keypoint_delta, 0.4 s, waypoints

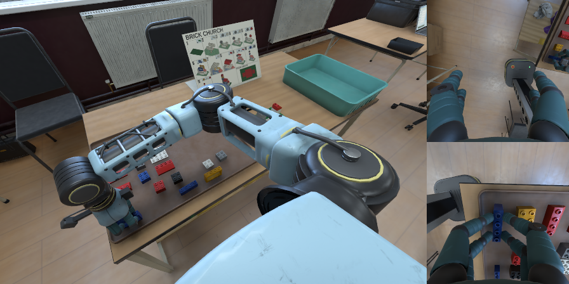R -243 510 150, 0 100 0, -56 0 83, 11, tips 18 -13 131, 19 14 131, -19 12 132, -19 -16 131. L -482 243 -65, 0 100 0, 72 0 70, 112, tips 19 66 131, 19 -66 131, -19 -66 131, -19 66 131. Head -44 50. Camera 557, 0 77 64, 100 0 0

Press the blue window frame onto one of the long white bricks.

R500468500495500510507500491t500529481i500457467m500458464r500543468 L500500500
